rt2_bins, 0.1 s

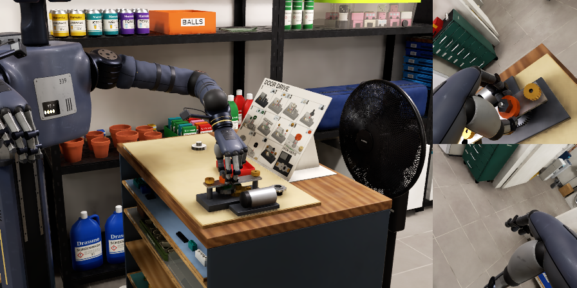R 454 -353 306, 0 0 -100, 100 0 0, 96, tips 15 -12 123, 21 106 124, 4 106 125, -13 107 122, -28 104 102. L 539 225 89, 0 0 -100, -87 50 0, 32, tips 15 -23 124, 24 -70 125, 7 -70 125, -10 -40 59, -21 -40 54. Base. Camera 1283 -882 590, -55 78 -29, 82 58 0

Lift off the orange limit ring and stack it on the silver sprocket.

0 128 128 128 128 128 128 0 128 128 128 128 128 128 128 128 128 128 128 128 128 128 128 128 128 131 128 128 128 210 128 128 128 128 128 128 128 128 128 128 128 128 128 128 128 128 128 128
